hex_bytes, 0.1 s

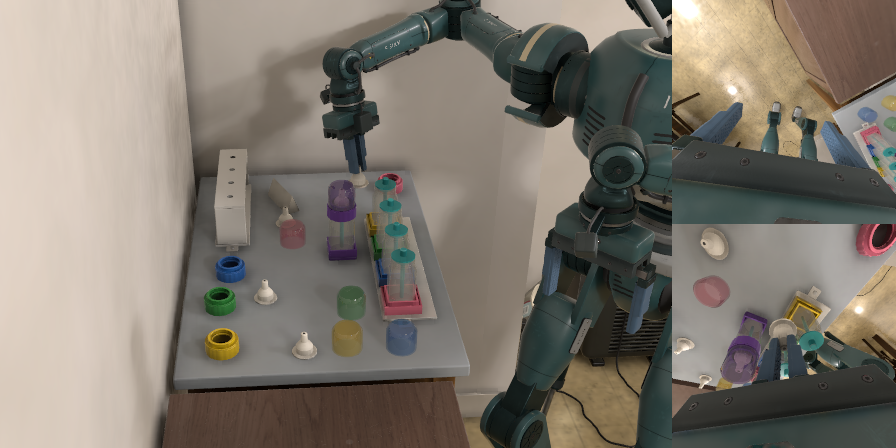R 41 808 1597, 14 98 -15, 72 0 70, 11. L 327 671 935, 0 100 0, -72 0 69, 110. Base. Camera 962, 0 51 86, 100 0 0

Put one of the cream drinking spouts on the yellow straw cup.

75385376579B7FD62FEAE800800800800800800000800800800
